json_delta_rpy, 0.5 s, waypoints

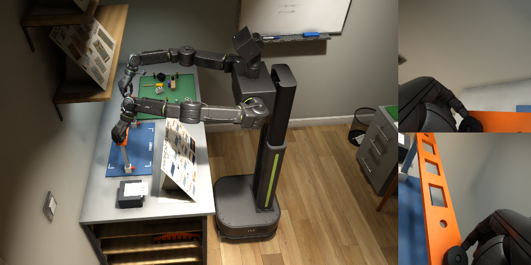R 716 -203 257, -1 -1 -100, 72 69 -1, 19, tips 12 17 104, 12 61 105, 6 36 62, -8 34 55, -18 33 49. L 725 158 255, 0 0 -100, -77 -64 0, 19, tips 13 -17 104, 13 -61 105, 6 -37 63, -8 -34 55, -18 -33 50. Base. Camera 412 1325 1386, -5 -72 -69, -100 8 -2

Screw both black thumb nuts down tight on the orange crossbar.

{"right": {"position": {"x": -1.4, "y": 0.9, "z": -1.1}, "rotation": {"roll": 0.6, "pitch": -0.3, "yaw": -15.8}, "grip": 0.00, "thumb": {"thumb_x": 1.9, "thumb_y": 20.3, "thumb_z": -4.9}, "index": {"index_x": 3.3, "index_y": -19.9, "index_z": -4.9}, "middle": {"middle_x": 0.0, "middle_y": 0.0, "middle_z": -3.0}, "ring": {"ring_x": 0.0, "ring_y": 0.0, "ring_z": -2.0}, "little": {"little_x": 0.1, "little_y": -0.1, "little_z": -1.6}}, "left": {"position": {"x": -1.3, "y": -0.5, "z": -1.0}, "rotation": {"roll": 0.0, "pitch": 0.0, "yaw": -15.9}, "grip": 0.00, "thumb": {"thumb_x": 1.0, "thumb_y": -20.7, "thumb_z": -4.9}, "index": {"index_x": 1.9, "index_y": 20.6, "index_z": -5.8}, "middle": {"middle_x": 0.0, "middle_y": 0.0, "middle_z": -3.0}, "ring": {"ring_x": 0.0, "ring_y": 0.0, "ring_z": -3.0}, "little": {"little_x": 0.0, "little_y": -0.2, "little_z": -1.8}}, "base": {"forward": -0.2, "left": 0.1, "turn_left": 0.0}}
